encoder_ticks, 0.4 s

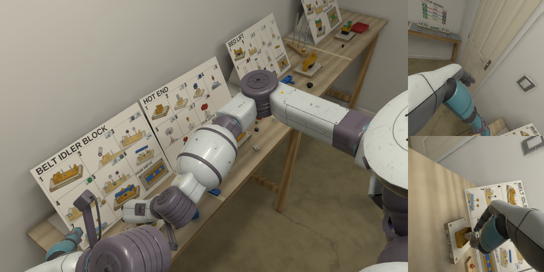R joints 116 26 -104 109 33 -89 58, 752 -26 79, 22 -53 -82, 94 35 3, 6, tips 22 41 153, 23 78 155, 9 56 79. L joints 78 51 -11 129 41 -110 116, 697 343 424, 66 -44 -61, -42 -89 19, 119, tips 21 13 152, 30 -130 154, 6 -130 154. Torso joints 423. Base. Camera 294 543 1017, 31 -69 -65, -91 -41 0
3366,2342,870,3286,2429,1032,2711,6,22,41,153,23,78,155,9,56,79,2930,2623,1922,3512,2517,795,3371,119,21,13,152,30,-130,154,6,-130,154,423,0,0,2048

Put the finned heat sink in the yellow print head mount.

3363,2343,869,3283,2426,1036,2710,0,22,47,151,25,72,154,9,56,79,2930,2623,1922,3512,2517,795,3371,119,21,13,152,30,-130,154,6,-130,154,423,0,0,2048
